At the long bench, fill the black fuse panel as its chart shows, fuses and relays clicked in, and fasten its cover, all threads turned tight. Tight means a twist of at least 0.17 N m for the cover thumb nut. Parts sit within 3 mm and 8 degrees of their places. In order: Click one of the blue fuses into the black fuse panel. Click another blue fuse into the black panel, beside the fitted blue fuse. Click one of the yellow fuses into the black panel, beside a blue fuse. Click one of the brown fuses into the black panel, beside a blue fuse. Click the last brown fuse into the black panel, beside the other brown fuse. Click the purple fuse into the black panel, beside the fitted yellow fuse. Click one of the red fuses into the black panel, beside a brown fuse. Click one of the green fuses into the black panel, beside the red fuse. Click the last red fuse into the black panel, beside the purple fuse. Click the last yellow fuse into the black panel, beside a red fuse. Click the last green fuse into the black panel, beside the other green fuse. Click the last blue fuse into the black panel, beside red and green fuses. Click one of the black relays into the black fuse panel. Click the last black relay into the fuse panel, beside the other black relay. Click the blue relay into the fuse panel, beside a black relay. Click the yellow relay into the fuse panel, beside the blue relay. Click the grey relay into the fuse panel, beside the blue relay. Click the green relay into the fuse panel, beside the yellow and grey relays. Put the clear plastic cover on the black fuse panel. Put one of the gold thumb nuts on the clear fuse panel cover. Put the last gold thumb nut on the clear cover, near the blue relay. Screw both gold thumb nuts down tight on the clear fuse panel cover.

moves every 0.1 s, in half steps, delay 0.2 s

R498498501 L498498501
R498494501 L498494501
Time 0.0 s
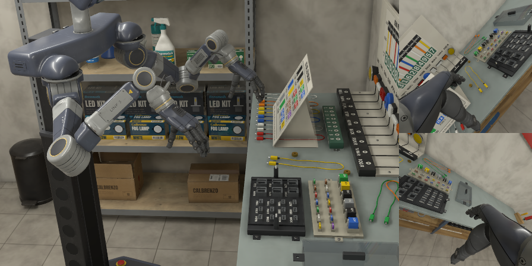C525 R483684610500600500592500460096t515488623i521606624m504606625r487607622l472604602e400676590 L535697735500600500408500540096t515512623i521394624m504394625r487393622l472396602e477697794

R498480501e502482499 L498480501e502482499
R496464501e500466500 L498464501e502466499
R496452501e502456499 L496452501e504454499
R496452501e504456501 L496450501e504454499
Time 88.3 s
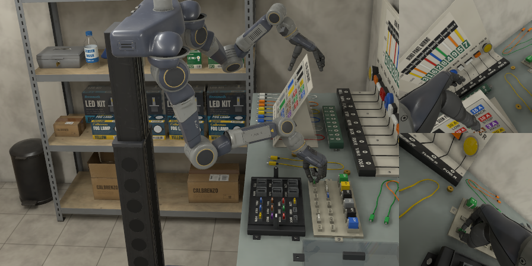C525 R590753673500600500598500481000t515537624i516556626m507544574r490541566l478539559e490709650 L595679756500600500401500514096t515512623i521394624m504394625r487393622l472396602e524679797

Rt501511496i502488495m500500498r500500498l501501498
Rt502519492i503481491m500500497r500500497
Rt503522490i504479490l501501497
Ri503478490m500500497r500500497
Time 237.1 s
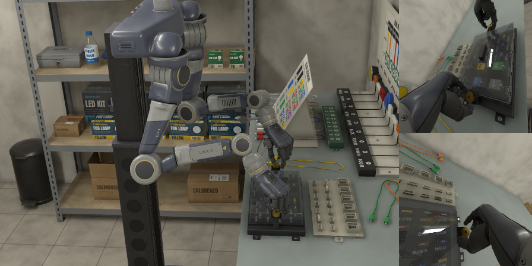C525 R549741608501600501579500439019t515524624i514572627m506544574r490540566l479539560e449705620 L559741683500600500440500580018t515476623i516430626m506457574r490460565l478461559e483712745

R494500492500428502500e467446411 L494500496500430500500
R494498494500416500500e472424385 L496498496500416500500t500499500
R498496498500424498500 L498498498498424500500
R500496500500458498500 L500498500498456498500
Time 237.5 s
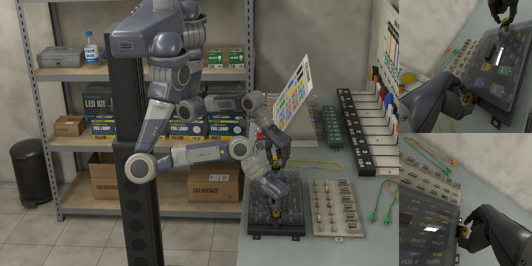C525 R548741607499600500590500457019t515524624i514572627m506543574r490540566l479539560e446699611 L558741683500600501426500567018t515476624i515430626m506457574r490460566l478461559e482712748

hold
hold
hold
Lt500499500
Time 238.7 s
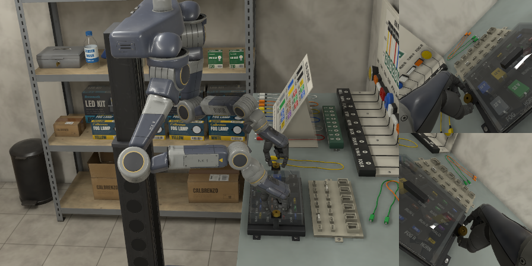C525 R548741606500600500600500499018t515525625i514572627m506543574r490540566l479539560e444689597 L558741682500600500405500530016t515475624i515430626m506457574r490460566l478461559e483712747

Rt500504500i501488500 Lt500496500i500508500
Ri501487500 Lt500496500
R500500502500502500500t500505500i501489499 Lt500501500i501508500
Rt500505499i501488497 Li501508500
Rt502519494i504476491m500500497r500500497l500500498 Lt501488497i502513496m500500499r500500499l500500499
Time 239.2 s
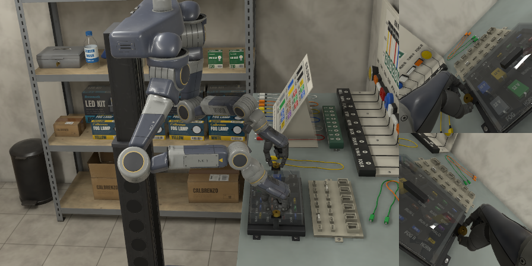C525 R548741606500600500600500499011t515528625i515564628m506544574r490540566l479539560e444689597 L557741682500600500405500530012t515473625i515436626m506457574r490460566l478461559e483712747

R496500502t504531487i507466483 Lt502475492i504524490m501500497r500500497l501500498
Rt504536484i507464480m500500497r500500497l501500497 Lt503465486i506531483l501500497
R494498502500504500500t505534485m500500497r500500497 L496498502500506500500t503469488i506528486m500500497r500500497
R496498502500532500500i507463481m500500497r500500497l501501498 L496498502500534500500t503468487i506531484m500500497r500500497l501499497
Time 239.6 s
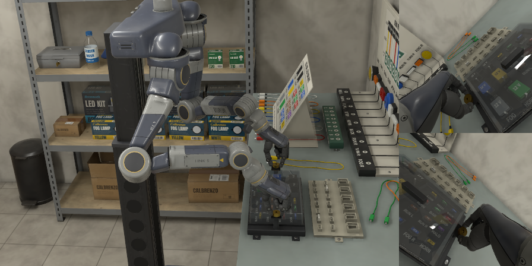C525 R548741606500600500600500498009t515528624i515560627m506544572r490540564l479539558e444689597 L558741682500600500404500530010t515473624i515440626m506456573r490460565l479461559e483712747

R496500502500564500500t505532486m500500497l500500498 L498498502500564502500t503467486i507533483m500500497r500500497
R496498502500582500500m500500497r500500497l500500498e522574607 L498498502500582500500t501467487m500500497r500500497l500499498
R496498500498584500500t510532486i506462480m500500497l500500498 L498498502500582500500t499468487m500500497r500500497l500500498
R496496498498556502500t514532486i506462480m500500497r500501497l500501498 L500498506500554498500t497469487m500500497l500500498
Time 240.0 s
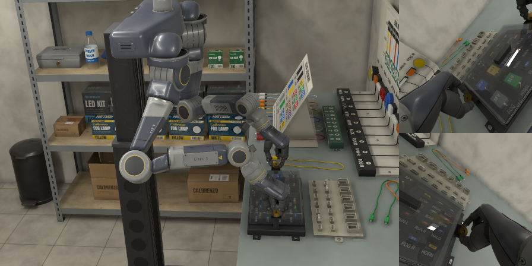C525 R548741607500600501597500475007t510530624i517561627m506544569r490540561l479540556e444697607 L558741682499600500414499552008t519471624i515439626m507456569r490460561l479460555e482712748

R498498506500520502500 Lt494471487m500500497r500499497l500499498
Rt516530487m500500497r500501498l500501498 Lt491472488m500500497l500499498
R498498512500500500500i506466482m500501498r500501498l500501498
Lt490473488i507532483m500499498r499499499l500499499
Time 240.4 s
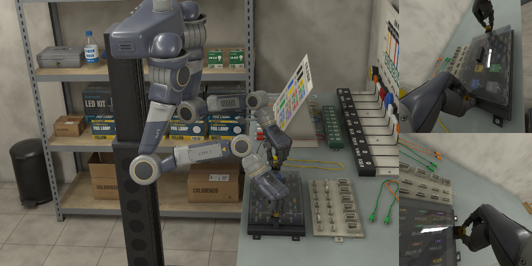C525 R548741605500600500579500438003t507533622i517558626m506544565r490541558l479541553e449705621 L557741681501600500442500581004t524467623i516441625m507456566r490460558l479460553e483712746

Rt517530487m500501499r499501499
R498498504500500500500 L498498504500500500500
Rt518530486r499501499 Lt489473488i507533482r500498499
Lt490472487i506531483
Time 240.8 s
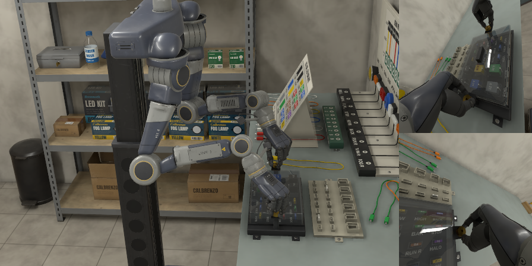C525 R548741605501600500578499438004t508533622i517558626m506545563r490542556l478542551e449705621 L557741681501600500442500581004t524467623i516441625m507455563r490458556l478459551e483712746

Rt503517492i506471484 Lt498479490i505525486
Rr500501500 Lt499479490
Rt503514494i506471484 Lt498480490i505524486
Rt503504498i503483491m500500502r500499502l500500501 Lt496491496i502513493m500500502r500502502l500501501
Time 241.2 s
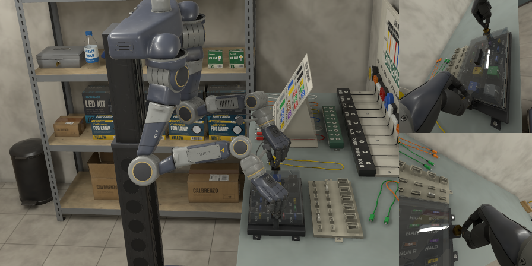C525 R547741603500600499577499437000t515546618i517550624m506545563r489542556l478542551e449705621 L556741679500600500442500582000t521458621i517450623m507455563r490457556l478458551e483712746

Rt502488503i500505499m500498507r500499504l501499503 Lt494511502i499494500m500501507r500504504l501502505
Rt502478505i499519502m500499507r500498508l501498505 Lt493522504i497482502m500503508r500501506l500501505
Rt502474505i498522502m500500506r500499505 Lt493524504i496480503m500501508r500501505l500501504
Rt504474506i498519502m500500502 Lt491526505i497484503m500500502
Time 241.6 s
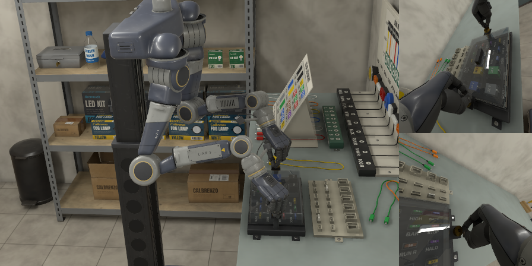C525 R547741603500600499577499437000t513547618i518551624m506544565r490542558l478541552e449705621 L556741679500600500442501582000t523454619i519448623m507456565r490459557l478459552e483712746

Rt508477505i499507501m500500502r500500502l500500502 Lt488524504i499494501m500500502r500500502l500500502
Ri499500500m500500502 Lt490516502m499500502r500500502
Rt501502500m500500502r500500502l500500502 Lt498501501r500500502
Rt499507499m500500502r500500502l500500502 Lt502494500r500500502l501500501
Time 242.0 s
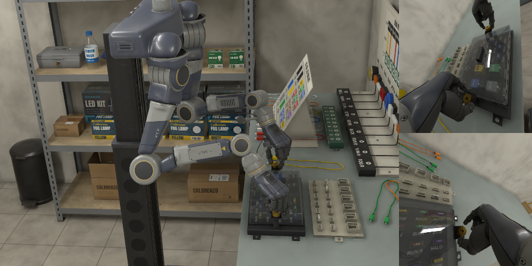C525 R548741606501600500578499438024t515520624i515573627m506544571r490541563l479540556e450706621 L557741682501600500442500581021t515478623i515429627m507457572r490459562l478460557e483712746

R496498500500490500500t498508500i500499500m500500502 L496498500500492500500t503492500m500499501r500500502
R498498508500458500500t499505500 L500500506500460502500t502494500
R500500512500428502500l501499501e473454419 L502500510500430500500l500501501
R500500508502416502500e476432393 L502498506500416498500
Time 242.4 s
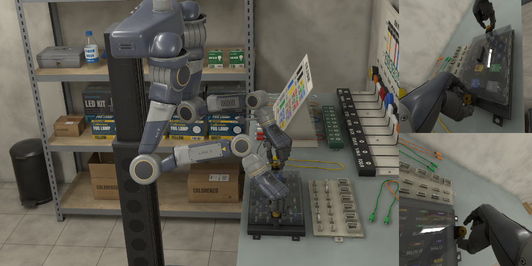C525 R548741605500600500580500440020t516522624i515571627m506544573r490541566l478540559e449705620 L557741681500600500440500580021t514478624i515429626m506457574r490459565l479460558e483712746

R500498504502422498500e488426394 L500498502500422498500
R500496498500454498500 L500498500500452500500
R500496500500484498500
hold
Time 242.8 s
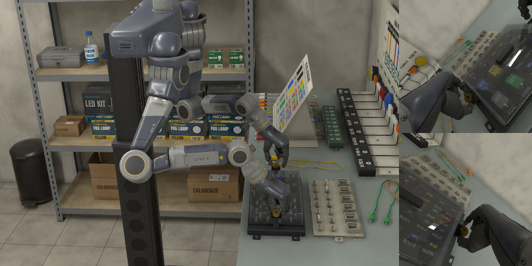C525 R548741607499600500600501491018t515525624i515571627m506544574r490541566l479539560e444692601 L558741682500600500407500536018t515475624i515429626m506456574r490459566l478461559e483712748

hold
hold
hold
R496500498 L498500498
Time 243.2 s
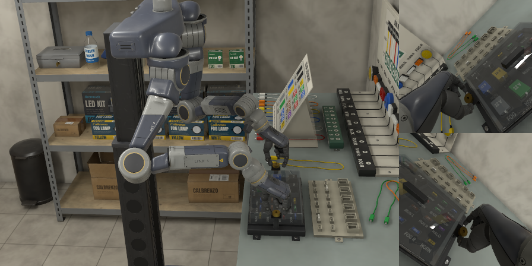C525 R548741607500600500600500498018t515525624i515571627m506544574r490541566l479539560e444690598 L558741682500600500404500529018t515475624i515429626m506456574r490459566l478461559e483712747

hold
hold
R498498502
hold
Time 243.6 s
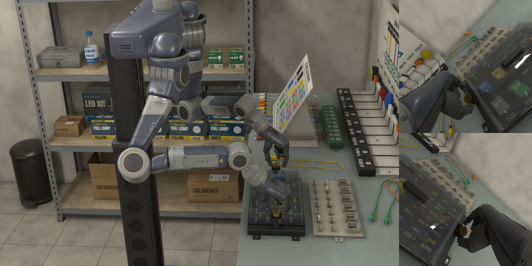C525 R548741606500600500600500498018t515525624i515571627m506544574r490541566l479539560e444690598 L558741682500600501404500530018t515475624i515429626m506456574r490459566l478461559e483712746

Ri500497500 Li500503500
Rt500504500i501491500 Lt500496500i500507500
Ri501490500 Li500508500
Rt500505500i501490500 Lt500496500i500508500
Rt500504500 Lt500501500i501508500
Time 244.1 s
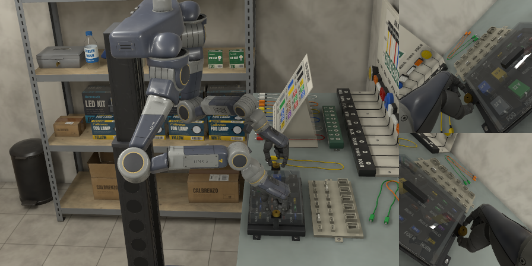C525 R548741606500600500600500498016t515525624i515568627m506544574r490541566l479539560e444690598 L558741682500600500404500530016t515475624i515431627m506456574r490459566l478461559e483712747

Rt500506498i501488497l500500499 L498500502i501507500
Rt502519494i504476491m500500497r500500498l500500498 Lt501492498i502509497m500500499
Rt503530488i506466483r500500497l501500497 Lt502478493i504521491m500500497r500500498l501499498
R496498502500502500500t504533486i506464481m500500497 L496500502498502500500t504466488i506531484r500500497
